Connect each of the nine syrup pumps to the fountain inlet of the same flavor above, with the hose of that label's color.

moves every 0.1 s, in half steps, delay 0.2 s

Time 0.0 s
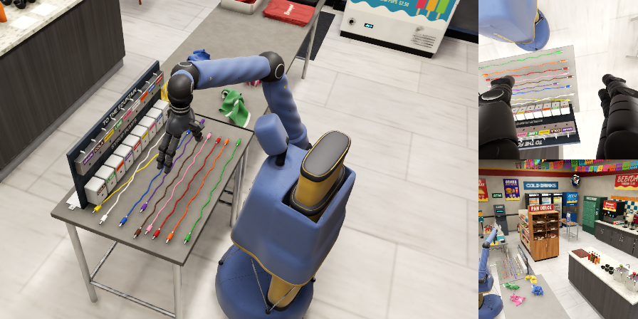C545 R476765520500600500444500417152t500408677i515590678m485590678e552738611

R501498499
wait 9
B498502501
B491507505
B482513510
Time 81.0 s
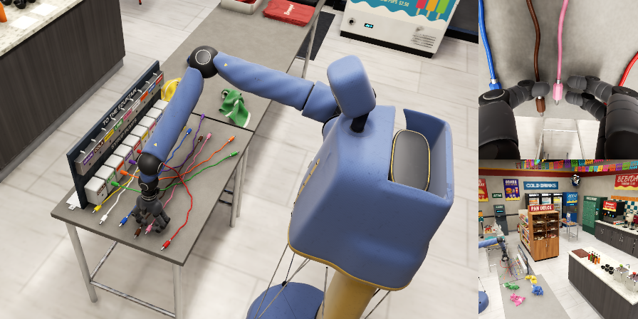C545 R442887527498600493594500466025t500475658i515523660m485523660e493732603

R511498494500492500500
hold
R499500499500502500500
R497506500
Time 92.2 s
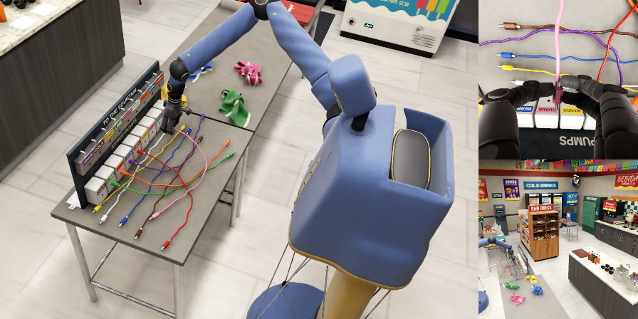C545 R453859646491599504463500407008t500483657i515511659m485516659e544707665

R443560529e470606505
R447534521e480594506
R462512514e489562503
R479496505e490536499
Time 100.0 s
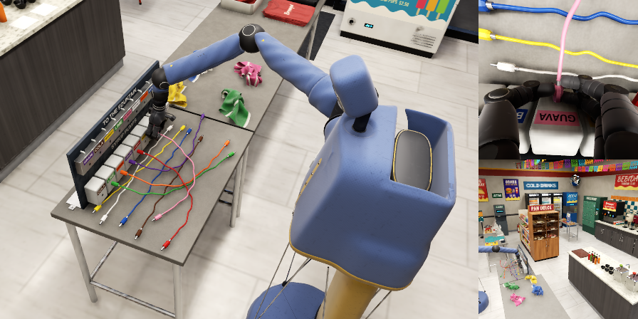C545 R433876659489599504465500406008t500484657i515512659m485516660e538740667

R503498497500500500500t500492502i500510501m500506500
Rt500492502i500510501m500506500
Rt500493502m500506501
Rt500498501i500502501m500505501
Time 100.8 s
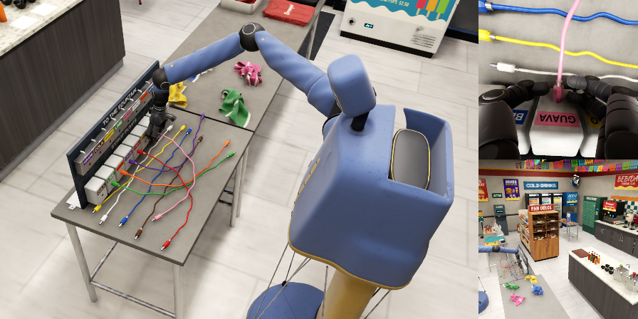C545 R433876659489599504465500406026t500475659i515523661m485525660e539739668

R515466492497500492500
R525450482494498486500t500500499m500499500
R536446468494494483500
R542454444497486486500e494470492
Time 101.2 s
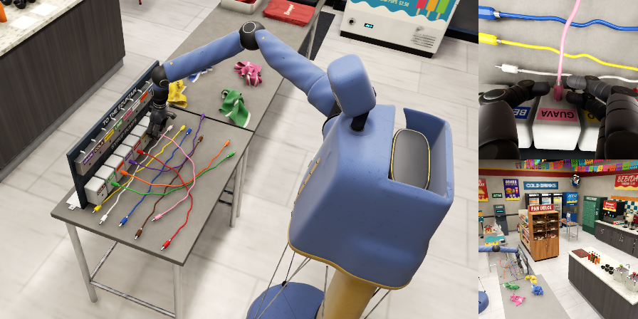C545 R436871657494600502466500406025t500475659i515523661m485524660e539735667

R549470417498476493500e500474497
R542484394500468497500e498480496
R526492382500462500500e484486485
R506496377500460500500e462496470
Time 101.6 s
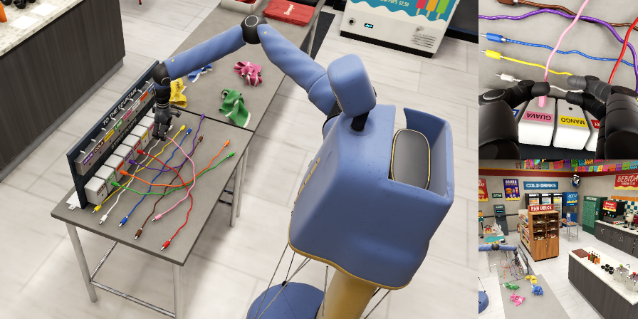C545 R445864641499600500481500402025t500475658i515523661m485523660e540728667

R491496376499460501500e455494463
R484498377499460501500
R482498379500460503500
R484498377499460504500e449500452
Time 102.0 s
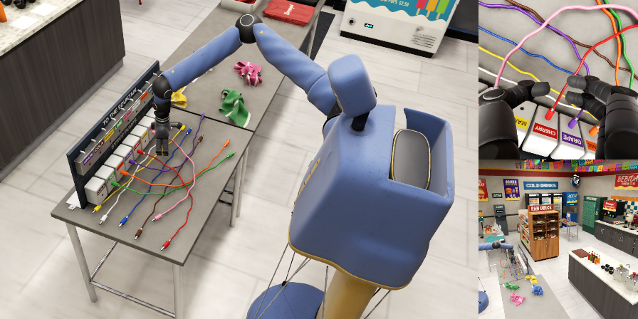C545 R444864615498600500511500401025t500475658i515523661m485523660e531726660

R485498376497458503500e449498449
R484496377497458503500e447500445
R484496380497460503500e450500445
R482498379497460503500e449500438
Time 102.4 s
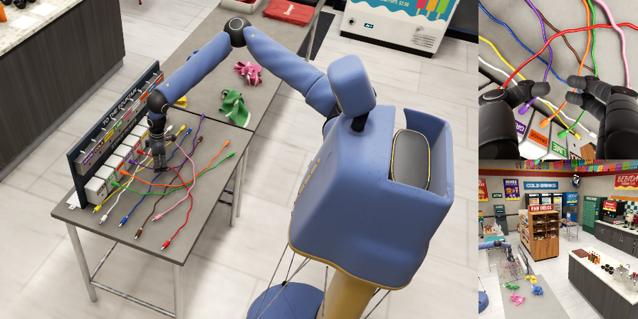C545 R441864589496600498541500409025t500475658i515523661m485523660e520725648

R482498379497460503500e449502435
R485498379497460503500e451504435
R485498379497460503500e451504429
R484498377497460503500e454506429
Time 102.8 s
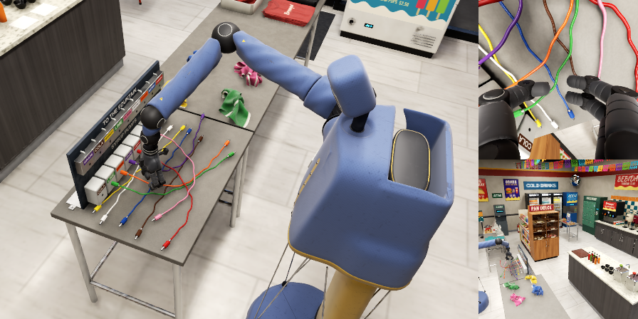C545 R437864563495600495566500425025t500475658i515523661m485523660e509724633

R481496377496460504500e455506425
R483498384497462503500e460504426
R486498390496464502500e461506422
R489498407496470502500
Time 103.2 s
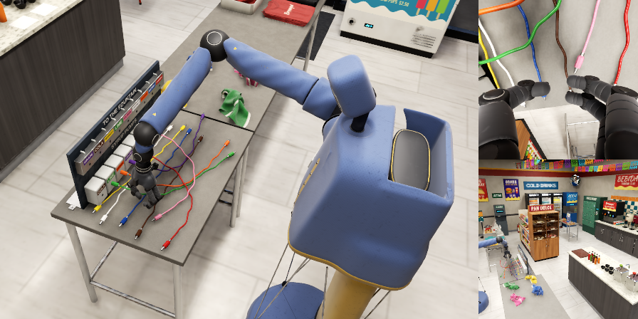C545 R433864537495600492586500448025t500475658i515523661m485523660e499724616

R491498434497478503500
R495496462499486501500
R498496484
hold
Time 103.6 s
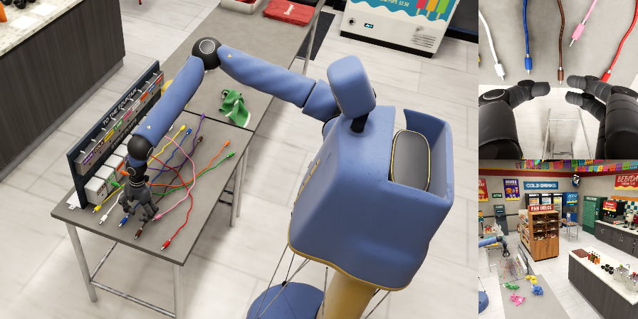C545 R431864522496599489593500464025t500475658i515523661m485523660e495724605

hold
hold
hold
R503500497
hold
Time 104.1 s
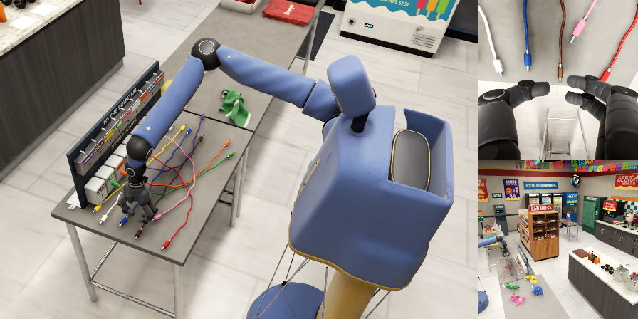C545 R431864522496599489594500465025t500475658i515523661m485523660e494724605

hold
hold
R503520497501498499500
R504548496504496498500
R505572494507494498500
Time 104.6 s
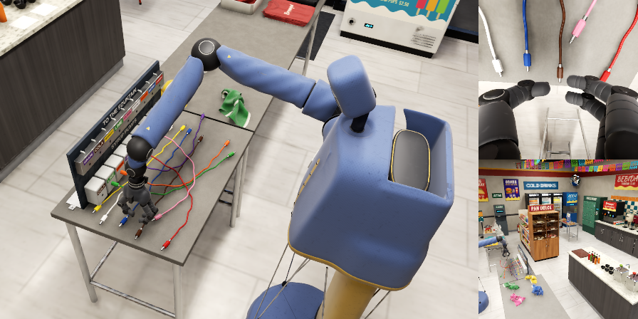C545 R431865522496599489594500465025t500475658i515523661m485523660e494725605

R504580493507492498500e481550462
R504574496e485546469
R503556497e491540483
R504538498501500501500e494534489
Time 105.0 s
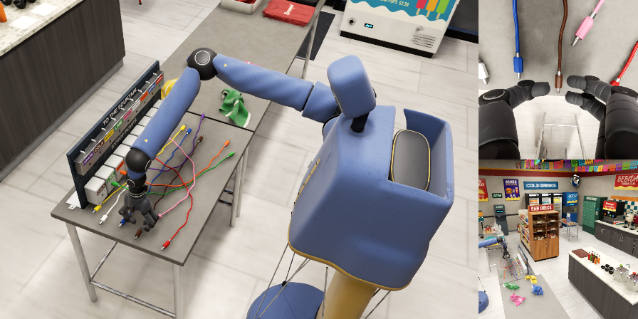C545 R432881521499600493595499469025t500475658i515523661m485523660e491735598

R501524499
hold
Ri500501500
hold
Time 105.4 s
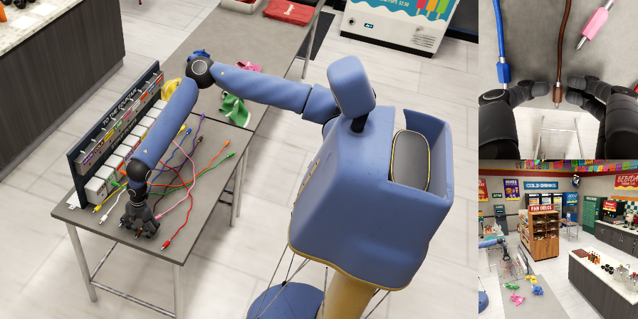C545 R432889521498600493595500469025t500475658i515522660m485523660e490739597

hold
R503500497t500505500i500496500m500495500
Ri500496501
Ri500496501m500495500
Rt500503500i500496501m500495500
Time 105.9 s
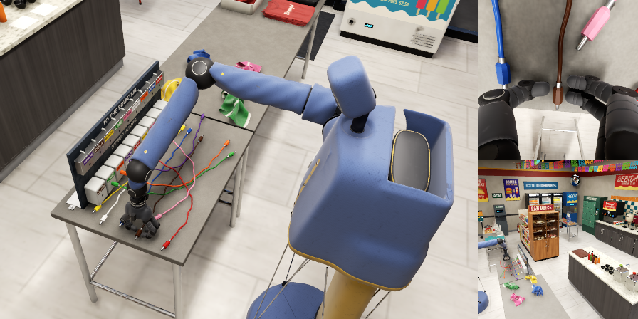C545 R432889521498600493595500469020t500478658i515521659m485521660e490739597

Ri500496501m500495500
Rt500498500i500496501m500501500
Ri500496501m500501500
Ri500496500
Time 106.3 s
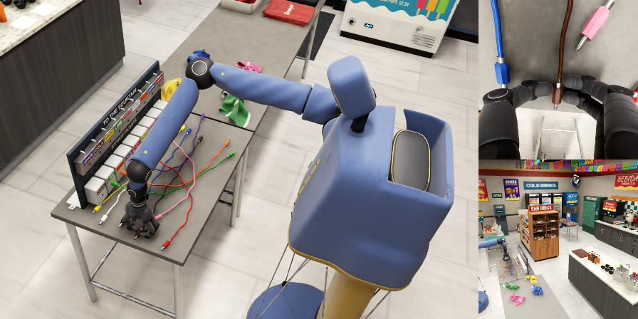C545 R432889521498600493595500469013t500481659i515516660m485517661e490739597

Ri500495500
hold
Rt500510495i500495497m500492496
Rt500520490i500489493m500485492
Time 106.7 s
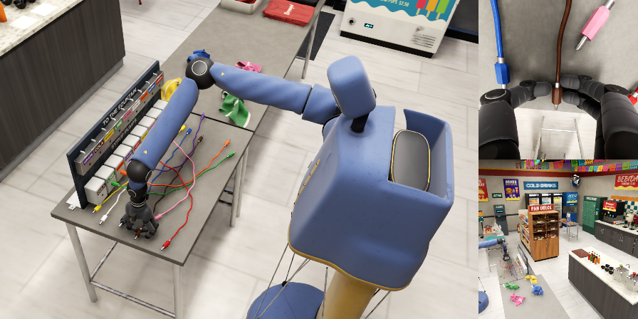C545 R432889521498600493595500469014t500478658i515511659m485518660e490739597

Rt500526484i500482488m500479488
Ri500482489
Rt500522486i500482490m500480489
Rt500519489i500485492m500483491
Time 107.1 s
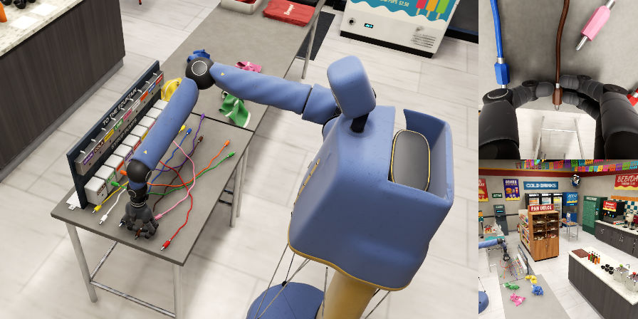C545 R432889521498600493595500469008t500483657i515511659m485516659e490739597

Rt500517490i500486493m500485492
Rm500484492
hold
R498494493
R497486486503500500500
R492472476503504500500
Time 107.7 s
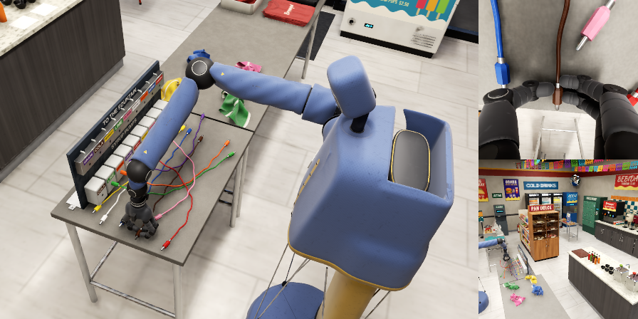C545 R432888521498600493595500469008t500482658i515511659m485516660e490739596

R489458465500510500500
R486444457497516500500
R483430448496522502500
R478412438494526503500
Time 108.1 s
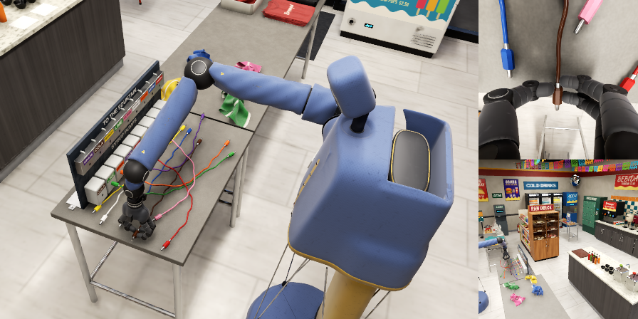C545 R430881514498600494593500463008t500482658i515511659m485516660e489736593

R477398431492528506500t500518489i500485491m500483491e500466486
R477388429487530507500e504458496
R477378431483532512500t500517490i500486492m500484492e509458511
R481374438482532513500t500520488i500484491m500482491e513460524
